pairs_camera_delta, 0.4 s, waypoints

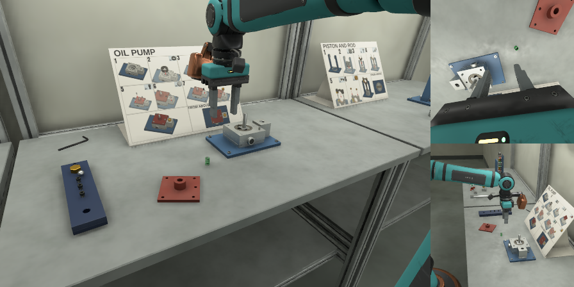R 22 -85 686, -3 89 45, -87 20 -45, 50. Camera 375, 3 -89 -45

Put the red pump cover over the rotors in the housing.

position x=-91 y=+106 z=-99 rotation rx=-0.5 ry=+0.6 rz=+0.7
